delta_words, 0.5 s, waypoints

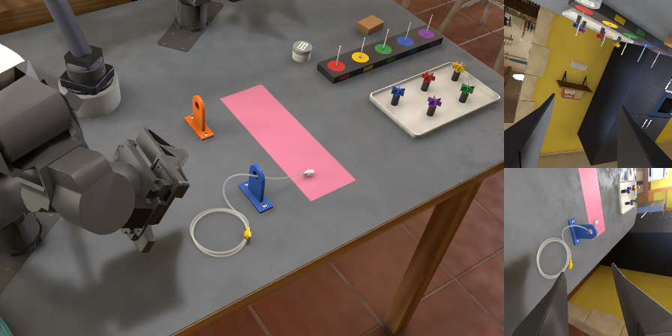R -75 523 489, 70 56 45, 47 -83 30, 54. L 116 527 1004, 81 12 -58, 56 16 81, 75. Camera 1460, 4 72 69, 100 -6 0

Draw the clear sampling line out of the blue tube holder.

R right 11 down 4 away 27 tipnear 19 ccw 15 tipright 2 close 4
